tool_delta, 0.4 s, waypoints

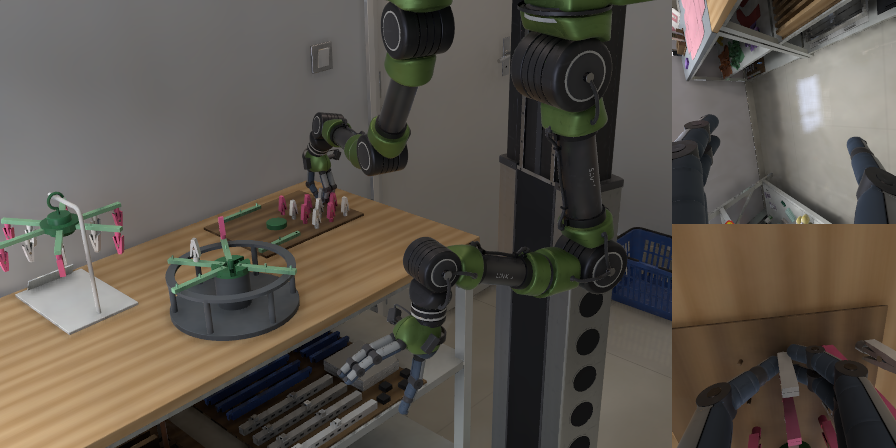R -87 922 2238, 7 99 -7, 69 -10 -72, 5, tips 0 -11 144, 12 12 146, -12 12 146. L 29 831 1162, -63 71 -32, 63 71 31, 126, tips 0 75 145, 12 -74 147, -12 -74 147. Base. Camera 955, -2 41 91, 100 5 0

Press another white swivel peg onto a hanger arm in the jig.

R485512439500500500495t500515493i500486494m500487495 L499500501 B500500500
